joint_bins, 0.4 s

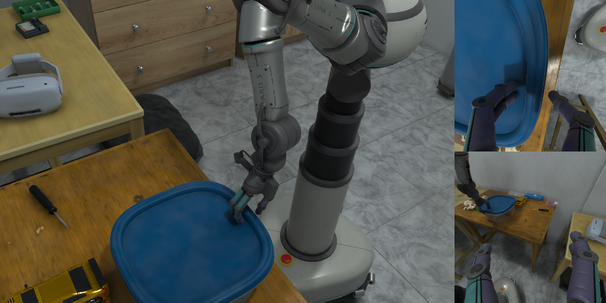R joints 146 65 52 137 -50 -20 69, 278 -61 346, 33 85 -41, 94 -33 6, 83, tips 0 -50 96, 8 49 97, -8 49 97. L joints 135 25 -59 127 -79 30 71, 156 440 115, 17 18 -97, -69 -68 -25, 35, tips 0 26 96, 8 -20 97, -8 -20 97. Torso joints 302. Camera 92 963 760, 14 -71 -69, -97 -23 3

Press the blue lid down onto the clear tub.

128 128 128 128 128 128 128 255 128 128 128 128 128 128 128 128 128 136 121 121 133 115 129 137 98 128 126 128 128 128 128 128 128 128 128
